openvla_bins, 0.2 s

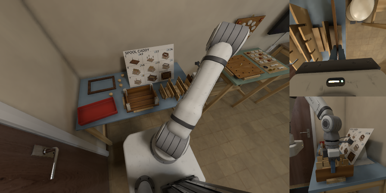R 417 -105 882, 0 57 82, 97 -21 15, 5. Base. Camera 738, 0 -56 -83

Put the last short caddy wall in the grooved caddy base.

128 115 110 128 128 128 1 128 128 128
